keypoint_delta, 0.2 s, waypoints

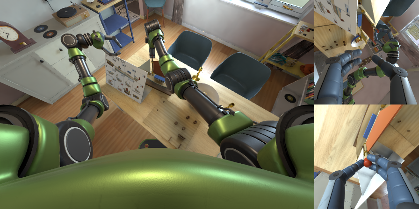R -38 588 677, -4 100 -7, 3 -7 -100, 5, tips 0 -12 143, 12 9 146, -12 10 145. L -240 461 584, 84 54 4, 32 -55 77, 24, tips 0 21 145, 12 -20 146, -12 -19 146. Base. Head 0 66. Camera 1689, 0 91 41, 100 0 0

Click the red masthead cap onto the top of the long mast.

R500505498501500495501500504t500527484i500476487m500476487 L500500501498503496501498503t500500500i500500500m500500500 B500500500
